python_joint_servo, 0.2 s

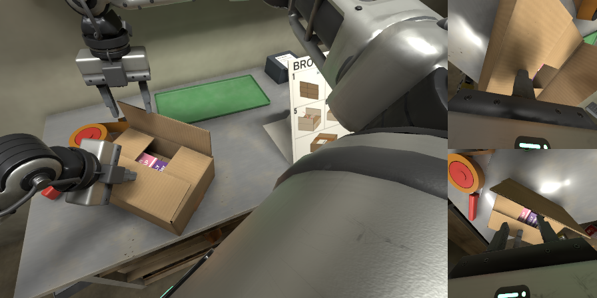R joints 100 34 -101 90 -76 82 81, 478 -131 1040, -5 11 -99, -46 -89 -7, 58. L joints 61 23 -78 108 -122 72 118, 402 -47 942, 19 -42 -89, 56 -70 45, 0. Torso joints 475. Base. Head -43 53. Camera 94 -50 1339, 44 -41 -80, -68 -73 0
right.servo_j([1.745, 0.600, -1.760, 1.563, -1.324, 1.424, 1.406])
right.gripper.move(0.058)
left.servo_j([1.064, 0.396, -1.357, 1.883, -2.137, 1.250, 2.061])
left.gripper.move(0.000)
torso.move(0.475)
base.move(0.000, 0.000, 0.000)
head.move(-0.748, 0.926)

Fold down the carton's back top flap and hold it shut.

right.servo_j([1.738, 0.576, -1.752, 1.526, -1.351, 1.431, 1.239])
left.servo_j([1.060, 0.396, -1.361, 1.877, -2.134, 1.249, 2.059])
head.move(-0.747, 0.926)
